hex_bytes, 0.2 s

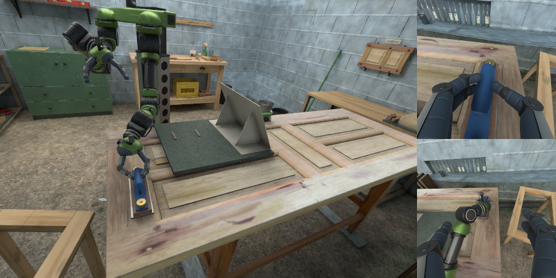R -385 215 781, 42 57 -71, -86 0 -51, 124, tips 0 -71 146, 12 70 147, -12 70 146. L -210 487 528, 41 54 -73, -88 4 -47, 18, tips 0 16 142, 12 -17 145, -12 -21 146. Base. Camera 1373, 5 51 86, 100 -10 0

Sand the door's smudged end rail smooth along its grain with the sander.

80080080080080080003F80080080080080080080080080094483A9E180D8047ECF968008008008008008008008008007FD7FC7FF
